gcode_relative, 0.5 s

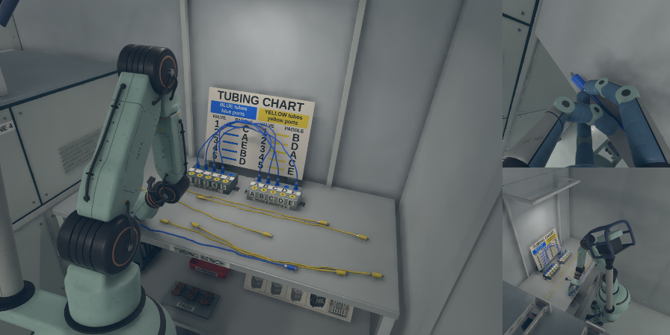R 273 185 24, 4 76 -65, -3 -65 -76, 14, tips 0 28 102, 9 0 144, -8 0 143. Base. Camera -447 -423 712, 84 22 -49, 28 -96 4

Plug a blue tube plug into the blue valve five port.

G91 G1 X60.9 Y-63.0 Z72.6 A-11.2 B-29.5 C8.9 S10.1
